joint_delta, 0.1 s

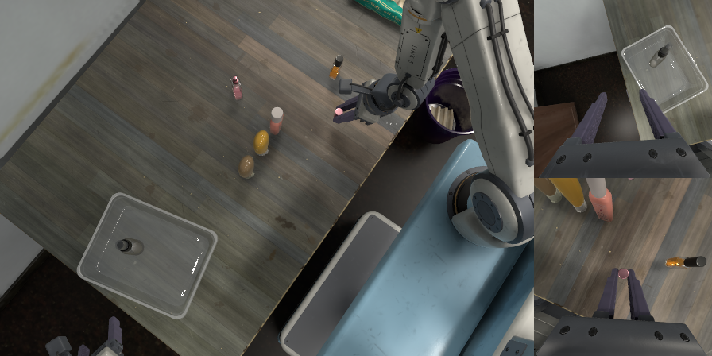R joints 30 58 140 150 36 -24, 578 -274 789, 36 13 -92, 35 -94 0, 16. L joints 36 37 121 79 18 59, 681 381 920, 42 -8 -90, -18 -98 0, 60. Torso joints 758. Camera 511 107 1804, 11 -16 -98, -81 -59 0

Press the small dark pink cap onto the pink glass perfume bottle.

R464380485366391657484 L500500500499500501500
